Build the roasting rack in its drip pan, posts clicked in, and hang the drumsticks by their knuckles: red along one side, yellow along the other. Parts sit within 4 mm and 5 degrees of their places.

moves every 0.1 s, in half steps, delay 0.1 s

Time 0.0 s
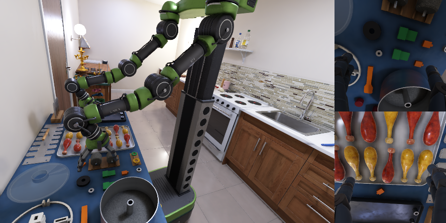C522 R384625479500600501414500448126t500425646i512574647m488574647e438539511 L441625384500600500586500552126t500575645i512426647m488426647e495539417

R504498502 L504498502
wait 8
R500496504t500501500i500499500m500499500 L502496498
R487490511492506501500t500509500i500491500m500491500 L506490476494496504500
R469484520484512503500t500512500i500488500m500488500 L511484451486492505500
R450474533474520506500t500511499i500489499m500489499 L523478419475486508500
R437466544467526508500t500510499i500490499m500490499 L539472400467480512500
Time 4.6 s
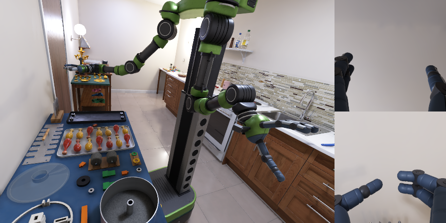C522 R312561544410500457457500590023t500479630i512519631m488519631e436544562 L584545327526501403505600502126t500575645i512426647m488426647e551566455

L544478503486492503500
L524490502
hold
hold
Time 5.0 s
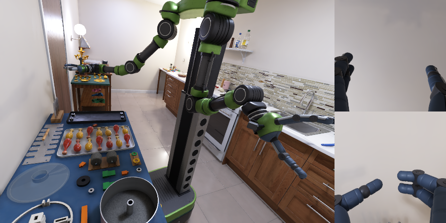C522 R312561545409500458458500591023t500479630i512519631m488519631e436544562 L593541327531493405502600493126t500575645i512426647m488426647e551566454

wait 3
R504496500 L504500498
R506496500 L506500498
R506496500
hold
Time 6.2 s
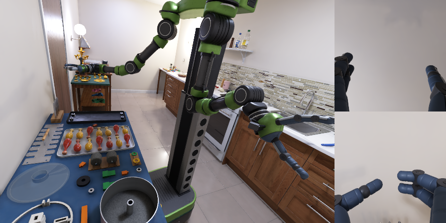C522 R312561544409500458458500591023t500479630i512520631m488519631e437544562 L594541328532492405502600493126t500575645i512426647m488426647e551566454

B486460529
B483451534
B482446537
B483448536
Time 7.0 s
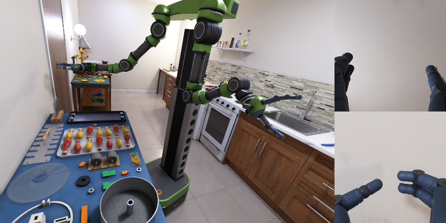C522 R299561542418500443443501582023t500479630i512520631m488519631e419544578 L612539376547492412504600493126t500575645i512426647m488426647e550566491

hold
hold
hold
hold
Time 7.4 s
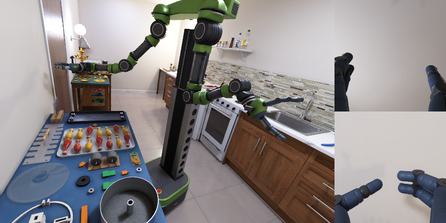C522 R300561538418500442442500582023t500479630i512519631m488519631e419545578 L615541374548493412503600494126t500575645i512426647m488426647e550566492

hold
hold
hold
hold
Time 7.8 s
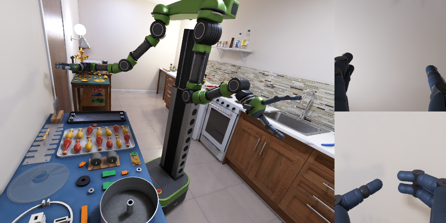C522 R299561541418500442442500582023t500479630i512519631m488519631e419544579 L614540376547492412504600493126t500575645i512426647m488426647e550566493

hold
hold
hold
hold
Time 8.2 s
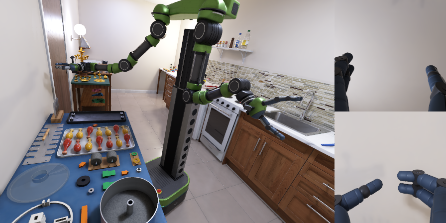C522 R299561540418500442442500582023t500479630i512519631m488519631e419544579 L614541375548492412504600493126t500575645i512426647m488426647e550566493

hold
R502502500 L502504500
R504510498e498510500 L504512500e500512500
R504520498e498522500 L504524498e500524500
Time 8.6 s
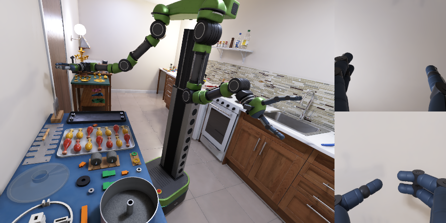C522 R299561540418500442442500582023t500479630i512519631m488519631e419544579 L614540376548492412504600493126t500575645i512426647m488426647e550566493

R504530500e500536500 L504534500e500536498
R502540500e500544500 L502544500e500546498
R502550502e498550500 L502554500e500552500
R502562500e496552500 L502564500e498556504
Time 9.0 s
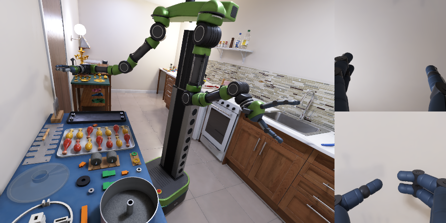C522 R299566540418500442442500582023t500479630i512519631m488519631e419549579 L614545375548492412504600493126t500575645i512426647m488426647e550571493

R502564500e496554500 L502566500e498556504
R502562500e496554500 L504566500e498556504
R504558500e498554500 L504560502e500556502
R504552500e500556500 L504556502e500556500
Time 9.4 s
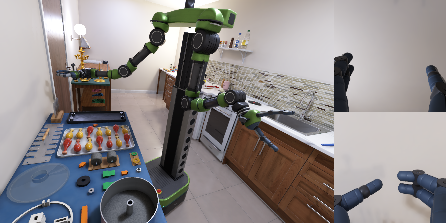C522 R299576540418500442442500582023t500479630i512519631m488519631e419557579 L614555375547492412504600493126t500575645i512426647m488426647e549579493

R504552500e500556500 L502554502e500556500
R502554500e498556500 L502556500e500556500
R502556500e498554500 L502558500e500556500
R502554500e498554500 L502556500e500556500
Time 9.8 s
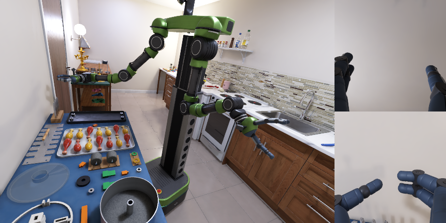C522 R299585540418500442442500582023t500479630i512520631m488519631e419566579 L614564376548492412504600493126t500575645i512426647m488426647e549588494

R502552500e500556500 L502554500e500556498
R502554502e500556500 L504556500e500556500
R504552502e500556500 L504556500e500556498
R504552502e500556500 L504556500e500556500
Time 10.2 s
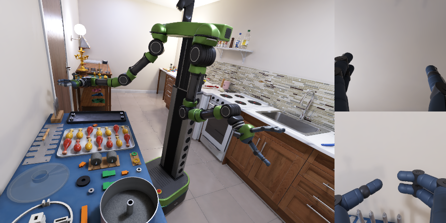C522 R299594540418500442442500582023t500479630i512519631m488519631e418575579 L614573376547492412504600493126t500575645i512426647m488426647e549597494

R502554500e498554500 L502556500e500556500
R502554500e498556500 L502556500e500556500
R502556500e498556500 L502558500e500556500
R502552500e500556500 L502556500e500556500
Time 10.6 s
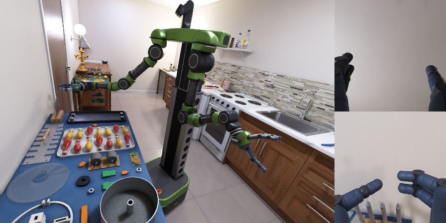C522 R299603540418500442442500582023t500479630i512520631m488519631e418584579 L614582376548492412504600493126t500575645i512426647m488426647e549606494

R502552500e500556500 L502556500e500556500
R502552500e500556500 L504556500e500556500
R504554500e500556500 L504556500e500556500
R504552500e500556500 L504554500e500556500
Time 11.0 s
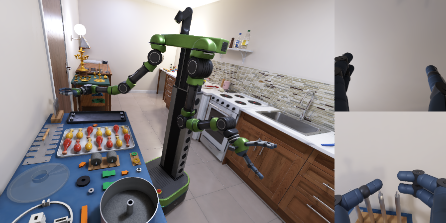C522 R299612540418500442442500582023t500479630i512519631m488519631e418593579 L614591375547492412504600493126t500575645i512426647m488426647e549615494

R504554500e500554500 L502556500e500556500
R502554500e498554500 L502556502e500556500
R502554500e498556500 L502556502e500556500
R502552500e498556500 L502554500e500558500
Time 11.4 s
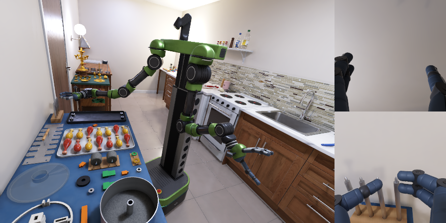C522 R299621540418500442442500582023t500479630i512519631m488519631e419602579 L614600375547492412504600493126t500575645i512426647m488426647e549624494

R502552500e500556500 L502554500e500556498
R502550500e500556500 L502552500e502556498
R502542500e502558500 L502546500e502556494
R502532500e502550500 L502536500e502548494
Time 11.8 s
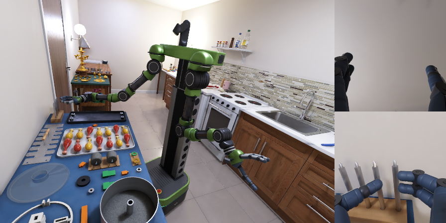C522 R299629540418500442442500582023t500479630i512519631m488519631e419611579 L614609376548492412504600493126t500575645i512426647m488426647e549633493

R502522500e502534500 L504524500e502534496
hold
hold
L502504500
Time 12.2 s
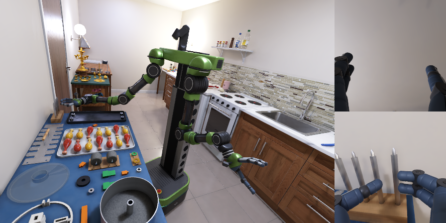C522 R299634540418500442442500582023t500479630i512519631m488519631e419617579 L614613376547492412504600493126t500575645i512426647m488426647e550639493

hold
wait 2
R504498502
R505498510
R507498520
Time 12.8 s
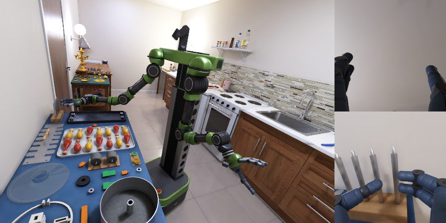C522 R299634540418500442442500582023t500479630i512519631m488519631e419618579 L614614375548492412504600493126t500575645i512426647m488426647e550639493

R508498527
R508498527
hold
R503498510
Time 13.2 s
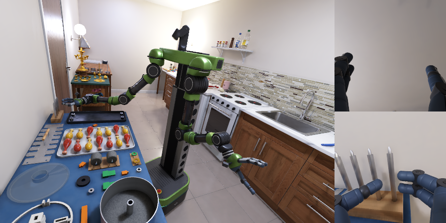C522 R300634543418500442442500582023t500479630i512519631m488519631e420618580 L614614376547492412504600493126t500575645i512426647m488426647e550639493

hold
hold
hold
R485498485
R468498472502502500500
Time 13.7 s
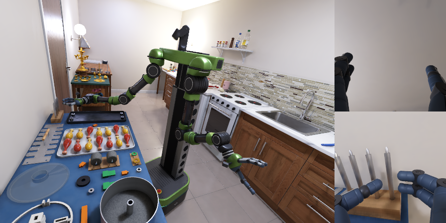C522 R300634545418500442442500582023t500479630i512519631m488519631e420618581 L614614375548492412504600493126t500575645i512426647m488426647e550639493

R456498463
R456498465
R470498474
hold
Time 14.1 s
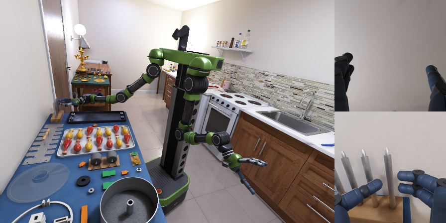C522 R294634540418500443443500582023t500479630i512519631m488519631e413612579 L614614375547492412504600493126t500575645i512426647m488426647e550639493

hold
hold
hold
R502498500
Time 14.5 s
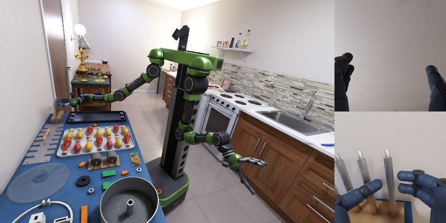C522 R292634538418500443443500582023t500479630i512519631m488519631e411610578 L614614376548492412504600493126t500575645i512426647m488426647e550639493

Rt500505500i500495500m500495500
hold
Rt500505500i500495500m500495500
Rt500505500i500495500m500495500
Rt500505500i500495500m500495500
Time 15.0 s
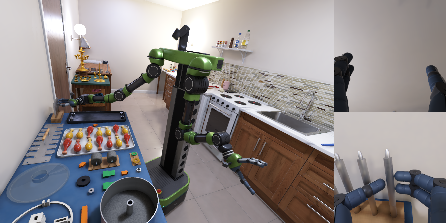C522 R292634538418500443443500582013t500484630i512515631m488515631e410610578 L614614376548492412504600493126t500575645i512426647m488426647e550639493

Rt500505500i500495500m500495500
Rt500501500i500499500m500499500
Rt500505496i500497497m500497497
Rt500509493i500493496m500493496
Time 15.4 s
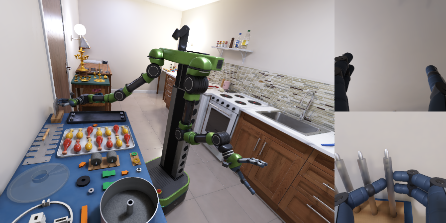C522 R292634538418500443443500582009t500486630i512512631m488512631e410610578 L614614375548492412504600493126t500575645i512426647m488426647e550639493

Rt500512491i500491494m500491494
R502486500t500511493i500491495m500491495
R502466500
R504444500i500491496
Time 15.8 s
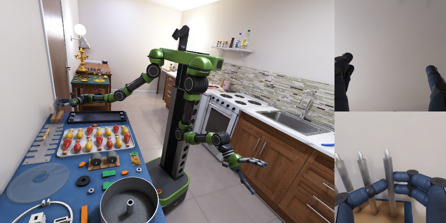C522 R292634538418501443443500582006t500488628i512511630m488512630e411610578 L614614375548492412504600493126t500575645i512426647m488426647e550639493

R508428503500498502500
R528430498498492502500
R563444490498484502500
R594462474498476502500
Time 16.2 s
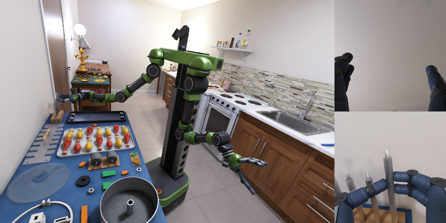C522 R294624538419500441441500581006t500488628i512511630m488512630e414613578 L614614375548492412504600493126t500575645i512426647m488426647e550639493

R613478455500470500500
R620490442500468500500
R621498434500468500500
R613506435500470502500
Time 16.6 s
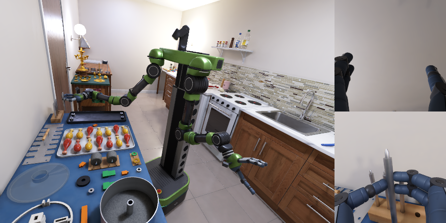C522 R311621531429500430430500571006t500488628i512511630m488512630e423621577 L614614376548492412504600493126t500575645i512426647m488426647e550639493

R598514444500474502500
R573522459498480502500
R546532475
R523530488
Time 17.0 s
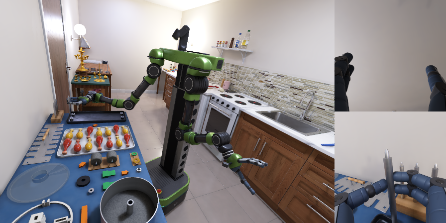C522 R326623522438500421421500562006t500488628i512511630m488512630e432627575 L614614375548492412504600493126t500575645i512426647m488426647e550639493

hold
R504510500
hold
hold
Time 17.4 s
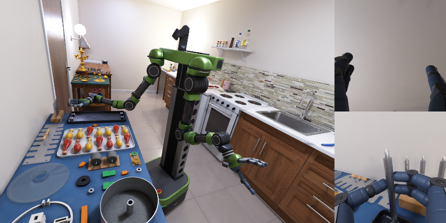C522 R328627521440499420420500560006t500488628i512511630m488512630e433628574 L614614375547492412504600493126t500575645i512426647m488426647e550639493

Rt500509495i500491495
hold
hold
hold
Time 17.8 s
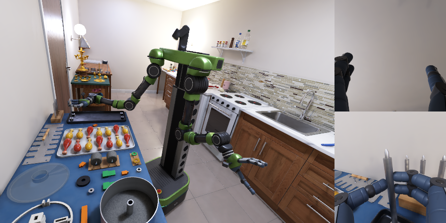C522 R328627521440499420420500560006t500488628i512511630m488511630e433628574 L614614375548492412504600493126t500575645i512426647m488426647e550639493

R500498500
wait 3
R502506500502500498500
R504514498
R504520498
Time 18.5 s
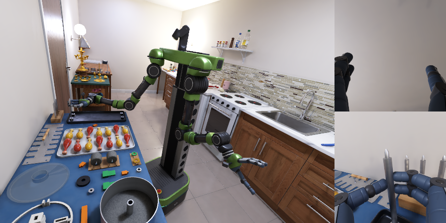C522 R327627521440500420420500560006t500488628i512511630m488511630e433627574 L614614375548492412504600493126t500575645i512426647m488426647e550639493

R502522498
R502516500
hold
hold
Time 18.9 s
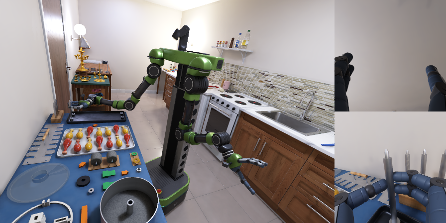C522 R327630521440500420420500560006t500488628i512511630m488511630e433628574 L614614375548492412504600493126t500575645i512426647m488426647e550639493

hold
hold
R502508500t500512493i500489493m500488493
R502518500t500520485i500482488m500482488
R502526500t500524480i500479485m500479485
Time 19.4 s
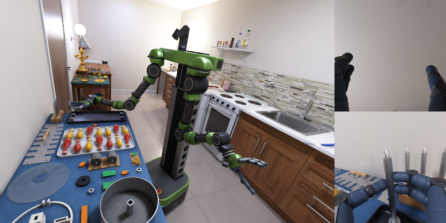C522 R328631521440501420420500560006t500488628i512511630m488511630e433628574 L614614375548492412504600493126t500575645i512426647m488426647e550639493

R502528500
R502530500i500479486
R502530502m500479486
R502532502
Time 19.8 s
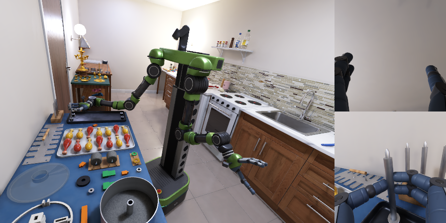C522 R327635521440500420420500560004t500489627i512511629m488511629e433627574 L614614375548492412504600493126t500575645i512426647m488426647e550639493

Rt500524479i500479487m500479487
hold
hold
L496496502
R502528502
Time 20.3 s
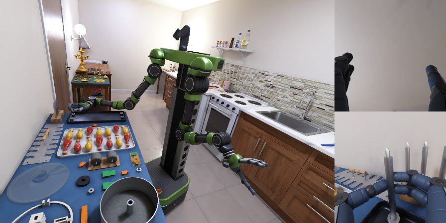C522 R328635520440500420420499560004t500489627i512511629m488511629e432627574 L615614375548492412503600493126t500575645i512426647m488426647e550639493

R502518502
R502502502
R502494502
R502494502
R502494502
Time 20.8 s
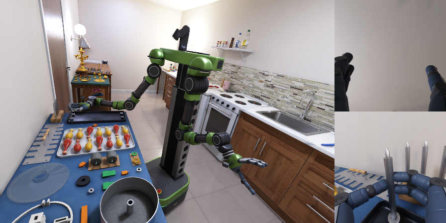C522 R327635520440501420420500560004t500490627i512511629m488511630e433627574 L614614375547492412504600493126t500575645i512426647m488426647e550639493

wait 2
Rt500519485i500484490m500484490
Rt500507495i500494497m500494497
Rt500499500i500500501m500500501
Rt500498500i500502500m500502500
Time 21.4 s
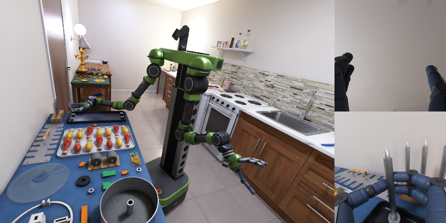C522 R327635521440501420420500560005t500489627i512511630m488511630e433628574 L614614375547492412504600493126t500575645i512426647m488426647e550639493

Rt500498500i500503500m500503500
Rt500497499i500504499m500504499
Rt500493500i500507500m500507500
Rt500493501
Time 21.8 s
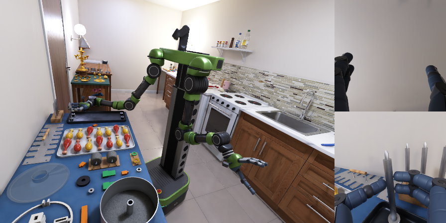C522 R328634521440500420420500560012t500485628i512514630m488514630e433627574 L614614376548492412504600493126t500575645i512426647m488426647e550639493

Rt500496502
hold
R504498504
R515498519
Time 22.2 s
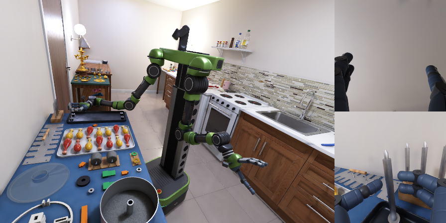C522 R327634521440501420420500560024t500479629i512520630m488520630e433627574 L614614375547492412504600493126t500575645i512426647m488426647e550639493

R522498536
R507496551500506500500
R476494557500512500500
R436496554500524500500
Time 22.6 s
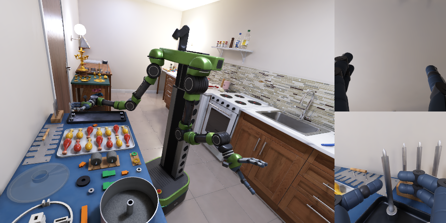C522 R329634526439501421421500561024t500479629i512520630m488520630e435629576 L614614375547492412504600493126t500575645i512426647m488426647e550639493

R409500544500532500500
R398502533500536500500
R402502524500536500500
R419500517500532500500
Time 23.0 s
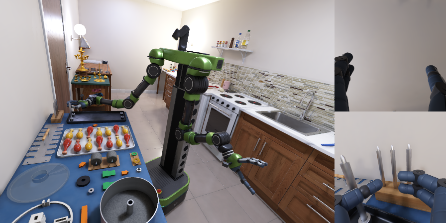C522 R315634533427500432432500573024t500479629i512520630m488520630e430626577 L614614376547492412504600493126t500575645i512426647m488426647e550639493

R439498510500524502500
R464498506500516500500
R482498503
hold
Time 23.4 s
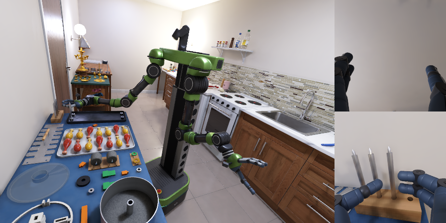C522 R305634535419500442442500581024t500479629i512520630m488520630e425623577 L614614376547492412504600493126t500575645i512426647m488426647e550639493

hold
hold
R485498487
R468498474500500502500
R454496465
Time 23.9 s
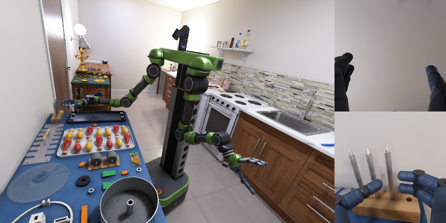C522 R304634535418500443443500582024t500479629i512520630m488520630e425622576 L614614376548492412504600493126t500575645i512426647m488426647e550639493

R456498465
R470498476
hold
hold
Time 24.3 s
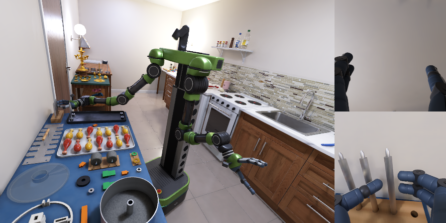C522 R297634529418500442442500582024t500479629i512520630m488520630e417616575 L614614375547492412504600493126t500575645i512426647m488426647e550639493

hold
hold
hold
Rt500505500i500495500m500495500
hold
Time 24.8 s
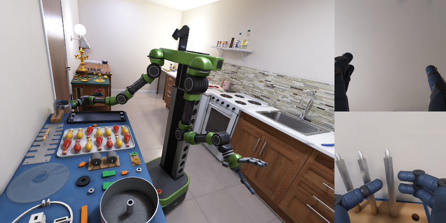C522 R296634529418500442442500582023t500479629i512520630m488520630e416615574 L614614376548492412504600493126t500575645i512426647m488426647e550639493

Rt500505500m500495500
Rt500505500i500495500m500495500
Rt500505500i500495500m500495500
Rt500505500m500495500
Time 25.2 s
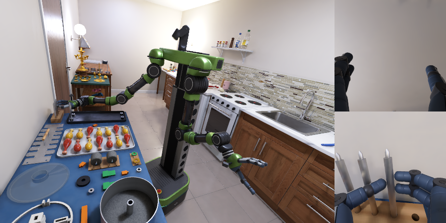C522 R296634529418500442442500582011t500486629i512514630m488514631e416615574 L614614376548492412504600493126t500575645i512426647m488426647e550639493

Rt500501500i500501500m500499500
Rt500505497i500497498m500497498
Rt500509493i500493496m500494496
Rt500512491i500491495m500491494
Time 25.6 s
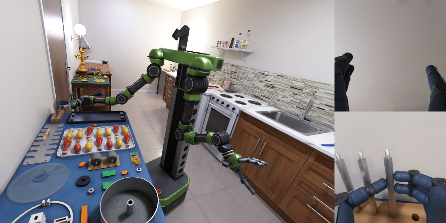C522 R296634529418500442442500582008t500488629i512513630m488513631e416615574 L614614376548492412504600493126t500575645i512426647m488426647e550639493

R502486500t500510493m500491495
R502468500t500510494i500491496
R502448500
R506436502
